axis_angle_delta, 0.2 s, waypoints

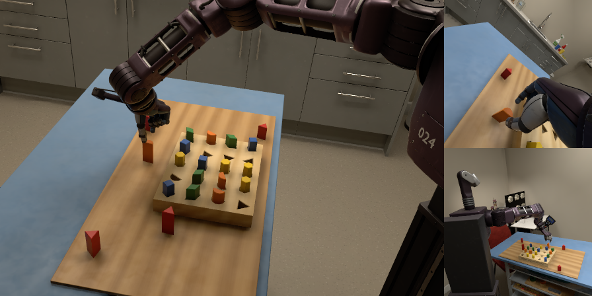R 420 -505 90, 0 0 -100, -64 -77 0, 19, tips 12 18 104, 13 61 106, 5 37 62, -8 34 55, -18 33 50. Base. Camera 607 353 675, -33 -75 -58, -93 35 8

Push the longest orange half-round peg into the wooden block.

position: 0.0 0.0 0.0; rotation: -0.54 -0.26 0.80 0.2; gripper: 1.9; thumb: 0.0 0.0 0.0; index: 0.0 0.0 0.0; middle: 0.0 0.0 0.0; ring: 0.0 0.0 0.0; little: 0.0 0.0 0.0
base: 0.0 0.0 0.0
